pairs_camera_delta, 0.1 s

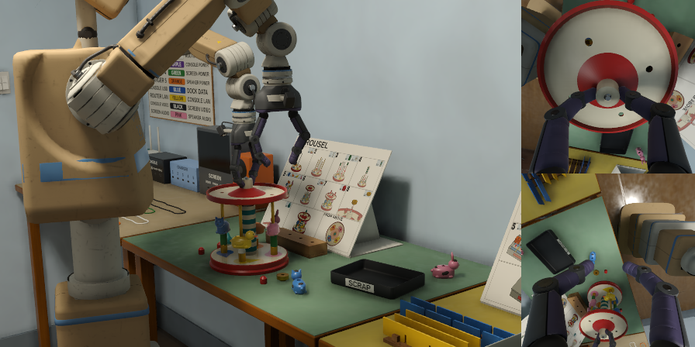R 38 -30 1473, 4 98 19, -97 8 -21, 37, tips 0 -27 145, 0 27 146. L -35 18 1852, 4 98 19, 59 -17 79, 22, tips 0 19 146, 0 -19 146. Base. Camera 1356, -3 -98 -18

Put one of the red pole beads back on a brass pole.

R: position x=+0 y=+0 z=+0 grip=+1 thumb thumb_x=+0 thumb_y=+0 thumb_z=+0 index index_x=+0 index_y=+1 index_z=+0 | L: position x=+1 y=-1 z=-1 rotation rx=-0.2 ry=-1.9 rz=-0.5 grip=-15 thumb thumb_x=+0 thumb_y=-21 thumb_z=-9 index index_x=+0 index_y=+30 index_z=-14 | base forward=+0 left=+0 turn_left=+0.0
